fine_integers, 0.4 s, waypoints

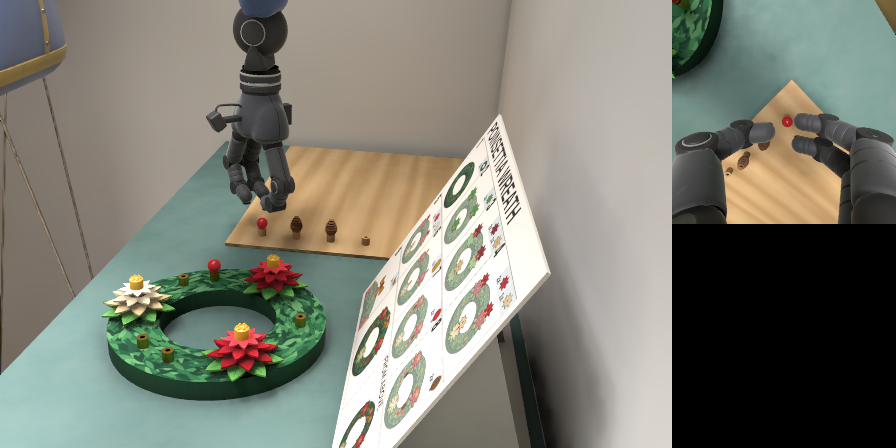R 597 -155 62, 0 -1 -100, -63 78 0, 20, tips 0 -22 158, 15 21 160, -15 21 160. Base. Camera 799 -1171 476, -8 92 -40, 99 10 3
59714,-15492,6201,10497,-29563,62,2045,0,-2225,15842,1517,2080,16017,-1517,2059,15997,0,0,0

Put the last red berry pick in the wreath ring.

59876,-14992,4901,10545,-29581,15,2097,0,-2317,15919,1517,2091,16010,-1517,2101,15991,-5,2,6
